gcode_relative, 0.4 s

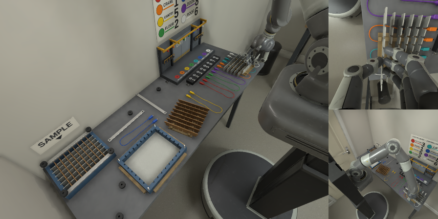R 333 -471 875, 16 -2 -99, 98 -9 16, 0, tips 0 -11 175, 30 10 178, 0 10 178, -30 10 178. Base. Camera 165 565 1556, 43 -47 -77, -79 -61 -7

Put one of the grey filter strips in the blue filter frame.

G91 G1 X0.2 Y0.0 Z11.8
